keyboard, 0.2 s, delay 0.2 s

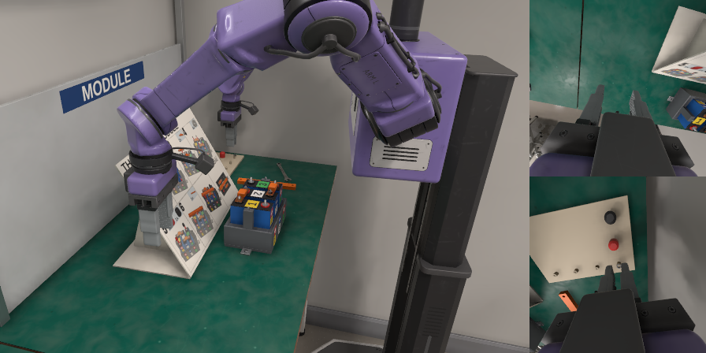R -104 564 1437, 0 100 0, 23 0 97, 14. L -177 422 640, 0 100 0, 18 0 98, 46. Base. Camera 1435, 1 44 90, 100 -3 0

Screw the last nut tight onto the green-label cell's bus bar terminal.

R> d5 f4 s1 z9
